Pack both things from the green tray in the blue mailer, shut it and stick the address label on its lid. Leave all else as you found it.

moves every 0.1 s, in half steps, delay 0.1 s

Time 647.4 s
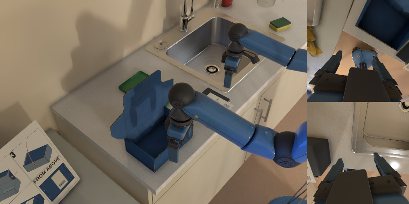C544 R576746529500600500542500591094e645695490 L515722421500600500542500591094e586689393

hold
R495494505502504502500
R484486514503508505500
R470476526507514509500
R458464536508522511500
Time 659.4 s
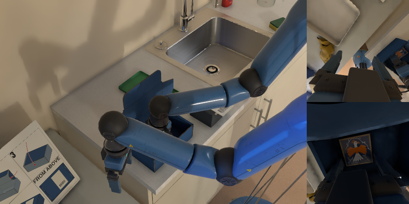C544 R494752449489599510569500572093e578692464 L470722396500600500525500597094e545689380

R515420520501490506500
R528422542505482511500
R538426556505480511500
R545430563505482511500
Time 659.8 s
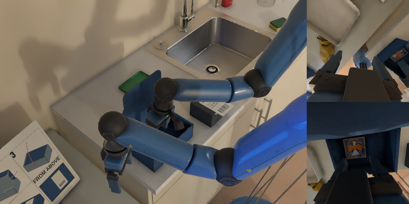C544 R498735455483598510561503579068e586696468 L470722396500600500525500597094e545689380

R549434568505484511500
R549436568505484511500
R546438571505484511500
R544442575505484511500
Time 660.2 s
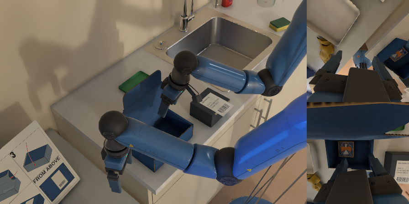C544 R509720470472596509550507586068e597700473 L470722396500600500525500597094e545689380

R537446582506482511500
R528452589507482509500
R507460594505482507500
R484472597503480505500
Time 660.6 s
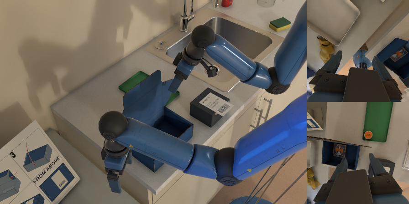C544 R515708489463593508537507592068e600700478 L470722396500600500525500597094e545689380

R462492594502480498500
R449516584503480492500
R447546559502480486500
R450572537502480484500
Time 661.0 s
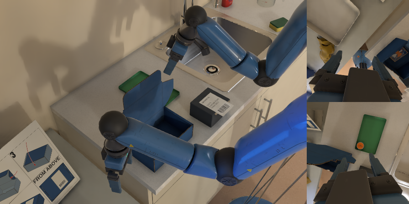C544 R506709508465594503522505597068e589697485 L470722396500600500525500597094e545689380

R457588516503480482500
R467596503503482482500
R477600493502482484500
R486600488502482486500
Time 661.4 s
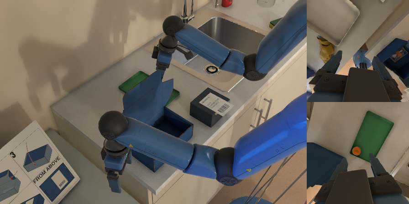C544 R498729512478598500508502600068e582694487 L470722396500600500525500597094e545689380

R494580485502486488500
R500554486503490492500
R501528490503494496500
hold
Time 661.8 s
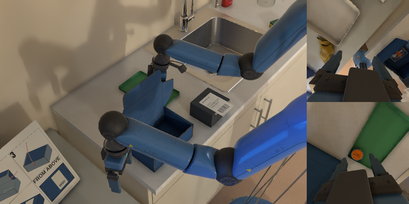C544 R496744509486599499498500600068e581693486 L470722396500600500525500597094e545689380

hold
hold
R502514498
R503528496
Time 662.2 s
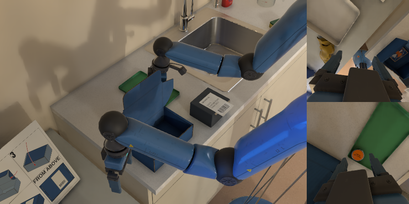C544 R496745509486599500497500600068e581693486 L470722396500600500525500597094e545689380

R505536497500502500500
R505538497
R505532497
R502524498500500502500
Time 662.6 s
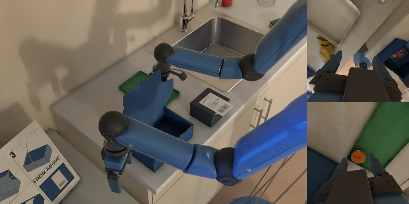C544 R497753508487599500498500600068e582694486 L470722396500600500525500597094e545689380

R500518500
R500516500
R500510500
hold
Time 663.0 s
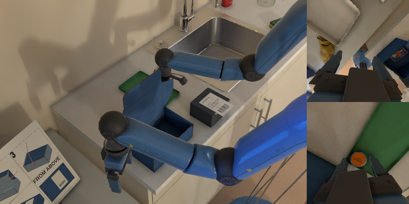C544 R497757508486599499498500600068e582694486 L470722396500600500525500597094e545689380

hold
R500498500500500500460
R500498500500500500460
R500498500500500500460
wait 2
R500500500500500500460
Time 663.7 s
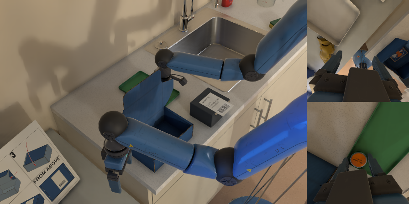C544 R497757508486599499498500600049e582694486 L470722396500600500525500597094e545689380

R502500500500500500490
R502500500500500500490
R500500500500500500490
hold
R500500500
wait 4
R500480500
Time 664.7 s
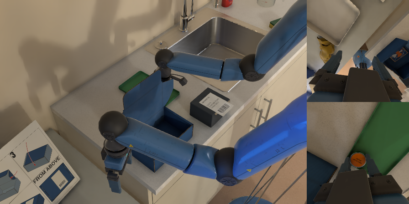C544 R497757508486599499498500600048e582694486 L470722396500600500525500597094e545689380

R502460502
R510442516494496499500
R524432528488494496500
R548430529488492498500
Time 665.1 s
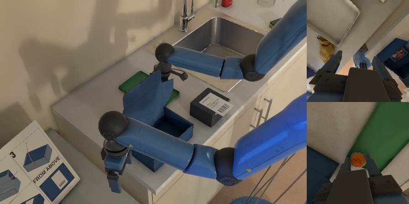C544 R499747510486599496496503600048e583694488 L470722396500600500525500597094e545689380

R572438521492490501500
R586454492496490499500
R587468460498492500500
R576484434500492500500
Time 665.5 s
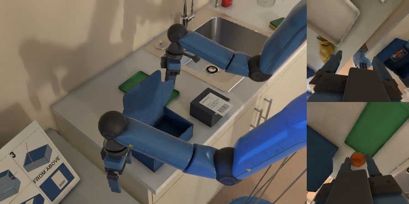C544 R515735511487599491490508599048e595699485 L470722396500600500525500597094e545689380

R559494416504490499500
R521492408506490501500
R485486409504490503500
R461488407504490501500
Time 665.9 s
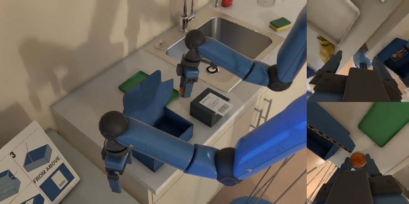C544 R524732493486599493483504598048e604701478 L471722396500600500525500597094e545689380

R451494408504490501500
R446504411504490501500
R449516418502492500500
R459522437502494500500
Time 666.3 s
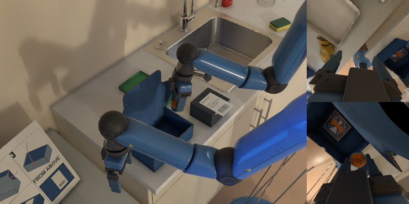C544 R513732473487599496476501597048e596699475 L470722396500600500525500597094e545689380

R469522461502494500500
R484512482
R497504495
hold
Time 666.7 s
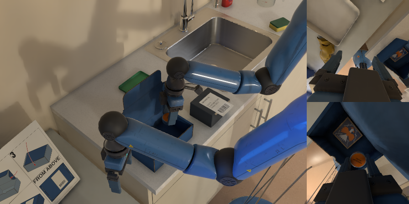C544 R508736466487599497472500596048e593698473 L470722396500600500525500597094e545689380

hold
R498520502
R493542505
R491558507
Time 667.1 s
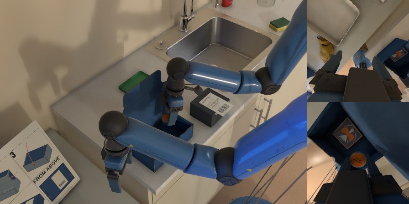C544 R507739466487599496472500596048e593698473 L470722396500600500525500597094e545689380

R491566509498498500500
R493560509
R493548505
R497534504
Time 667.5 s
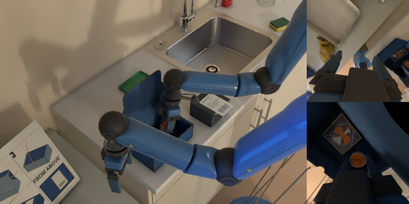C544 R505753468488599495472501596048e592698474 L470722396500600500525500597094e545689380

R500522502502500502510
R500510500
R502502498500500500500
hold
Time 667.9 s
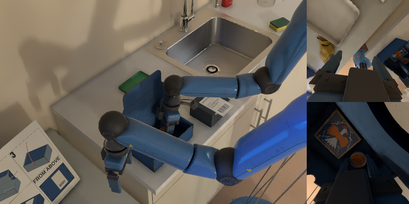C544 R505757468487599496472500596048e593698474 L470722396500600500525500597094e545689380

hold
hold
hold
hold
R500482500 L497496504502508500460
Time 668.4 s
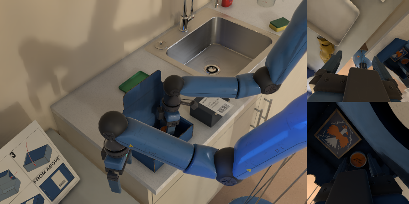C544 R505757468487599496472500596058e593698474 L470722396500600500525500597094e545689380

R500462500500500500478 L491492509502516500460
R500444500 L486488516504524501460
R502430500500496502500 L483484522506530503460
R510420497501484510500 L481484521506534503465
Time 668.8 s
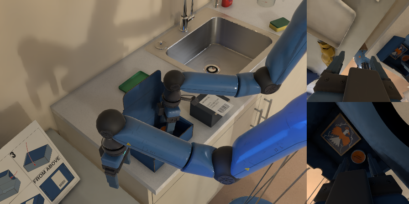C544 R505748468486599496471500596058e593698474 L468720398499600503539498592064e542687381

R524416499502476516500 L481484521506536501500
R532412515504472517500 L480482523506536503500
R534410531506472517500 L482480524506536503500
R532410541507474519500 L482482524506536503500
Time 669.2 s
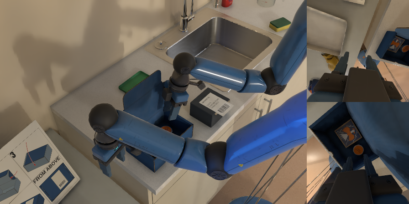C544 R510728470475597494455494589036e600700475 L463717403499600507563495578048e537683383

R529412549508476517500 L481484521506536503500
R514420559506474515500 L481484521506536501500
R492432568506472515500 L479482521506536503500
R463452573506472511500 L479484521506536503500
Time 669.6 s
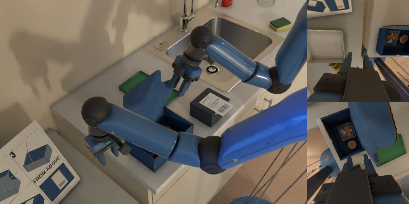C544 R514710482464593492439483578036e600700478 L459713408500599512582493556036e532679384

R440470576507474507500 L480484523506534501500
R423476568506474503500 L480482523506534503500
R413476554504474501500 L483484522506536503500
R408476535504474499500 L483482520506536503500
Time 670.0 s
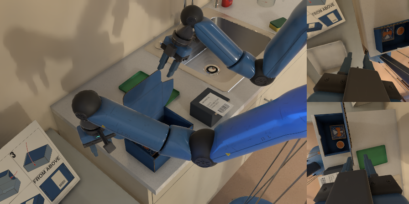C544 R500703497462592488425477562036e582694486 L454709413502599515595493531036e527674386

R408476519504476499500 L483482520506536503500
R426480507502482500500 L485482520506536503500
R449486503502488500500 L485482520506534503500
R474492500 L487480520506534503500
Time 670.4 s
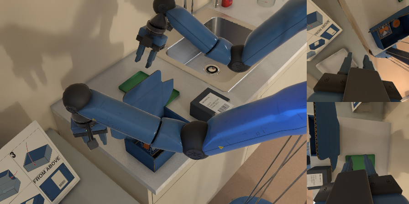C544 R482698501465592483416477549036e567684491 L450705418505598519600494503036e522667388

L487480520506536503500
R500498498500500502500 L487480522506536503500
L487480522506536503500
L487482520506534503500
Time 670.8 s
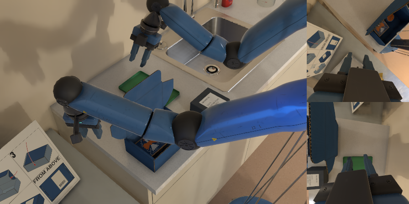C544 R480697501465592483415476547036e566684491 L447701423509597521597496475036e517660391

L488484516506532503500
L490486513506526503500
L495490509504518501500
L497494506502510500500
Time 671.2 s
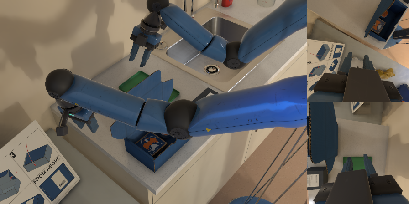C544 R480698501465592483415476547036e567684491 L445698426512597522589500454036e514653392

L500496502
hold
hold
B500501499
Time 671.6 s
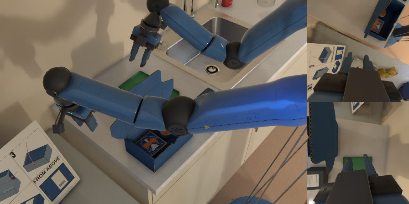C544 R480698501465592483415476547036e567684491 L445698427513597523588500452036e513653392

B496506492
B489514478
B482524464
B478531455
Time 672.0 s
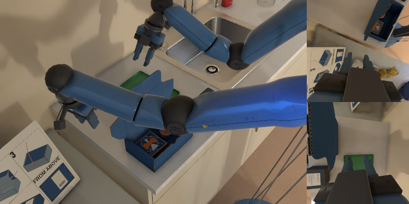C544 R487699505464592485418477553036e574684488 L447699433514597521584499446036e515653393

B475534450
B475534449
B478531454
B483524464
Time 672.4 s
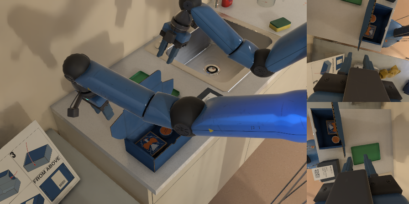C544 R510697505462592491428476564036e591684477 L459697440517597520575500434036e518653392

B489514477
hold
hold
hold
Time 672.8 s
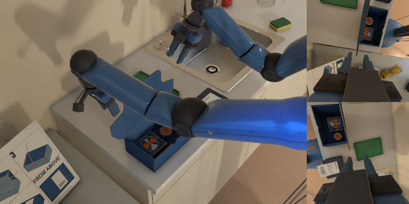C544 R514697506462592493430476567036e596684474 L461698443518597519573500431036e519653392

hold
hold
hold
hold
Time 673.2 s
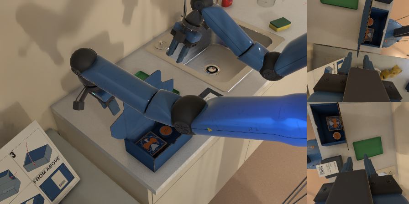C544 R514697506462592493430476567036e596684474 L461698443518597519573500431036e519653392

hold
hold
hold
R495510489497500493500 L500520500
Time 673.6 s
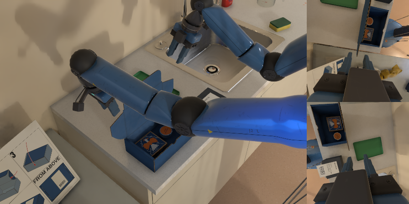C544 R514698506462592493430476567036e596684474 L461698443518597519573500431036e519653392

R490522472494500487500 L501542496
R482536457489500480500 L499550492
R479544448485500476500 L497544493
R480538457487498478500 L499528496
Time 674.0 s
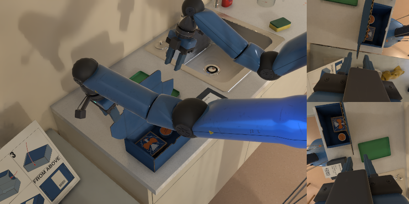C544 R511705498475596485428492569036e590681473 L461707442518597519573500431036e520654392

R486528472492498485500
R496514485495500493500
hold
R504498501500500500500
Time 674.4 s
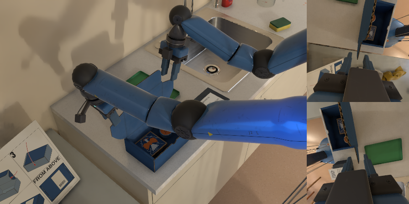C544 R509709494482597481427500568036e587679472 L461709442518597519573500431036e520655391

hold
hold
hold
R498498498 L498500500
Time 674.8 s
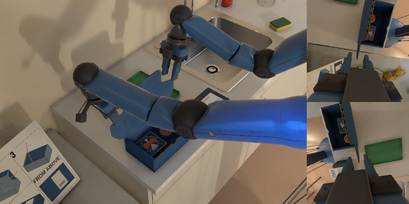C544 R509709494483597481427500568036e587679472 L461709442518597519573500431036e520655391

R498498498
hold
hold
R504516499502502500486 L506508503500498500492
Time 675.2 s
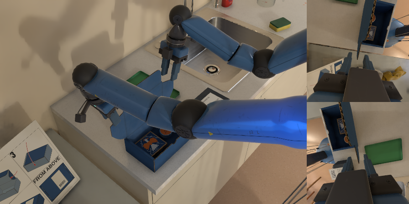C544 R509709494483597481427500568036e587679472 L461709442518597519573500431036e520654391

R504534499502502502500 L509520507502498500486
R501540496 L511526510
R497534495 L509528509500500502500
R498520498 L509528507
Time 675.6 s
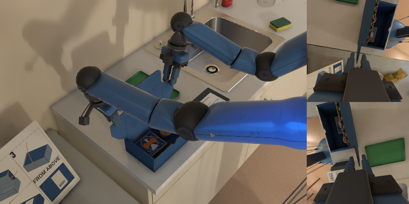C544 R509717493482597482427499569022e589681471 L463714444517597519573500432022e521657392

L505522505
L504512503
R500498498
hold
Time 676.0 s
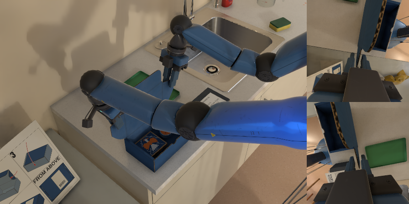C544 R509718493481597482428499569022e590681470 L463717445517597519573501432022e522657392

R500498498500500500478 L500498500502500500478
hold
R500500500 L500500500500500500500
hold
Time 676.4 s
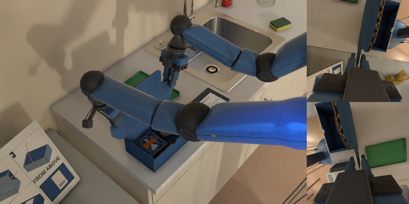C544 R509718493482597482428499569021e590681470 L463717445517597520573501432004e522657392

hold
hold
hold
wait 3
R502498500 L502498500
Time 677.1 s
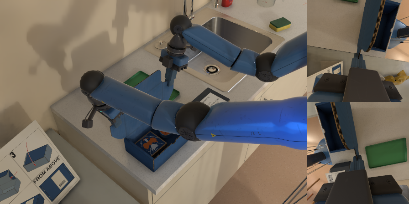C544 R509718493482597482428499569002e589681470 L463717445517597520573501432002e522657392

hold
L502498500
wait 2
R502498498500508500500 L502498498500492500500
R505498497500518500500 L505498497500484500500
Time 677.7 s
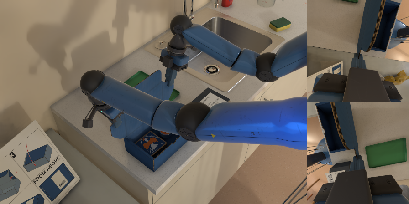C544 R509717493481597482428499570002e590682470 L464717445517597520574501433002e523658392

R507500493500526500500 L507498495500474500500
R507500491500534500500 L509498493500466500500
R508500489500536500500 L511500492500464500500
R507500491500536500500 L511500494500464500500
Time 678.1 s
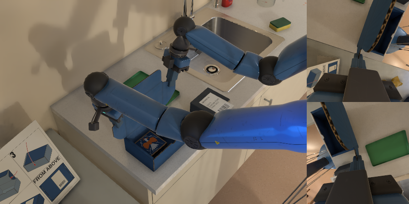C544 R510717491478596486445499584002e593685467 L465717444512597523587501450002e527667389

R505500491500538500500 L511500495500462500500
R503498490500538500500 L511498495500462500500
R504500488500538500500 L511500495500462500500
R504500488500538500500 L510500497500462500500
